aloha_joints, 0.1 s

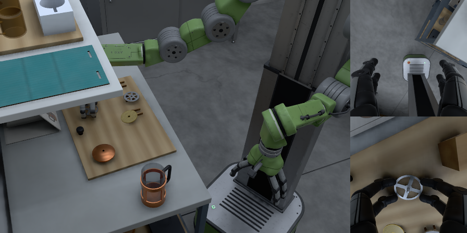R joints 42 27 22 42 144 111 -123, 480 -554 863, 0 0 -100, -71 -71 0, 45, tips 18 -31 134, 18 30 131, -18 29 130, -18 -31 131. L joints -8 -34 83 63 123 145 -140, 435 144 987, 1 -2 -100, -2 -100 1, 126, tips 18 74 147, 18 -74 147, -18 -74 147, -18 74 147. Torso joints 792. Base. Camera 1134 372 1901, -57 -44 -69, -65 76 4
[-0.139, -0.594, 1.453, 1.100, 2.153, 2.525, -2.445, 1.00, 0.018, 0.074, 0.147, 0.018, -0.074, 0.147, -0.018, -0.074, 0.147, -0.018, 0.074, 0.147, 0.730, 0.471, 0.391, 0.725, 2.518, 1.929, -2.142, 0.36, 0.018, -0.031, 0.134, 0.018, 0.030, 0.131, -0.018, 0.029, 0.130, -0.018, -0.031, 0.131, 0.792, 0.000, 0.000, 0.000]

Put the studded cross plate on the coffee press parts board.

[-0.139, -0.594, 1.453, 1.099, 2.153, 2.525, -2.445, 1.00, 0.018, 0.074, 0.147, 0.018, -0.074, 0.147, -0.018, -0.074, 0.147, -0.018, 0.074, 0.147, 0.729, 0.472, 0.390, 0.724, 2.517, 1.928, -2.141, 0.34, 0.018, -0.031, 0.134, 0.018, 0.029, 0.131, -0.018, 0.029, 0.130, -0.018, -0.030, 0.131, 0.792, 0.000, 0.000, 0.000]
